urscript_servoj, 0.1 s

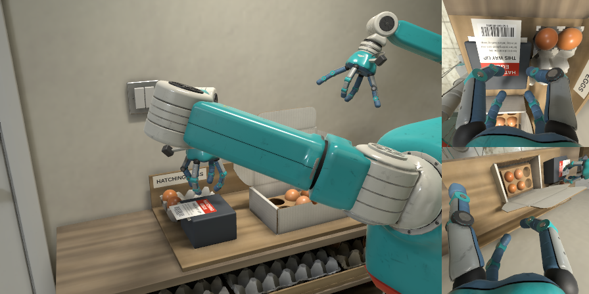R joints 96 57 -57 88 117 -85 35, 489 -130 1169, 6 49 -87, 91 33 25, 126, tips 0 -90 114, 20 0 123, 0 92 112, -20 0 123. L joints 99 68 -94 91 -73 78 77, 516 318 993, 4 -2 -100, 79 61 3, 51, tips 0 32 123, 32 0 123, 0 -32 123, -33 0 123. Torso joints 414. Camera -304 722 1387, 83 -46 -31, -49 -87 -3
servoj([1.6776, 0.9981, -0.9888, 1.5285, 2.0444, -1.4915, 0.6043]) # right
rq_move(0) # right
set_thumb([0.000, -0.090, 0.114]) # right
set_index([0.020, 0.000, 0.123]) # right
set_middle([0.000, 0.092, 0.112]) # right
set_ring([-0.020, 0.000, 0.123]) # right
servoj([1.7329, 1.1924, -1.6406, 1.5833, -1.2748, 1.3639, 1.3467]) # left
rq_move(151) # left
set_thumb([0.000, 0.032, 0.123]) # left
set_index([0.032, 0.000, 0.123]) # left
set_middle([0.000, -0.032, 0.123]) # left
set_ring([-0.033, 0.000, 0.123]) # left
set_torso([0.414])

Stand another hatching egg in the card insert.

set_thumb([0.000, -0.091, 0.114]) # right
servoj([1.6849, 1.1045, -1.6361, 1.3112, -1.2592, 1.4057, 1.1586]) # left
rq_move(152) # left
